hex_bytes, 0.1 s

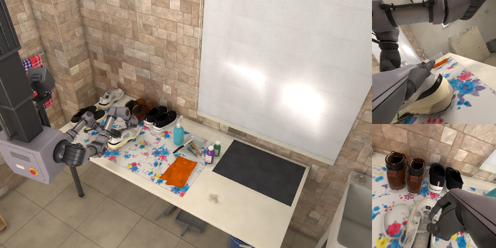R -391 1475 1732, -30 95 7, 76 20 62, 2, tips 15 34 124, 21 59 125, 5 44 74, -11 40 66, -27 38 60. L -529 1546 1637, 41 87 -28, -83 48 28, 33, tips 57 -103 74, 31 -149 90, 5 -153 102, -20 -145 97, -44 -122 85. Base. Camera 2333, 1 64 77, 100 -2 0

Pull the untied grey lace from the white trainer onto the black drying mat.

7E780E85581180981AF94800800800800800800800800800800800800800800800800800800800800800AFD800800800800800800800800800800800800800800800800800800
